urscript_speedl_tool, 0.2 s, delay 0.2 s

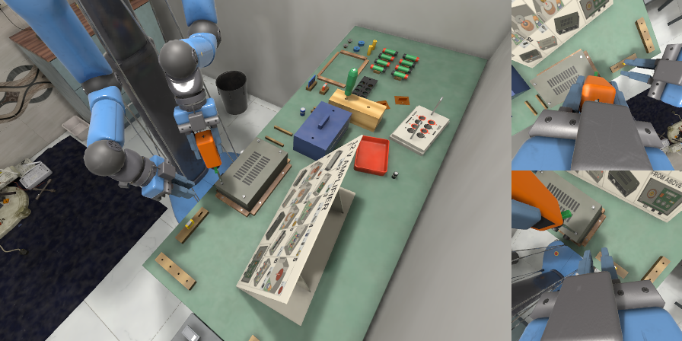R -240 610 350, 52 85 10, 17 2 -99, 19. L -171 530 417, 9 93 -35, -97 0 -25, 46. Base. Camera 780, -8 83 55, 100 9 0

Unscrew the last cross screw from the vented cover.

speedl(in_tool([0.000, 0.000, 0.000, 0.00, 0.00, 0.00]), a=5) # right
rq_move(204) # right
speedl(in_tool([0.002, 0.004, 0.014, 0.00, 0.00, 0.00]), a=5) # left
rq_move(157) # left
set_base([0.000, 0.000, 0.00])
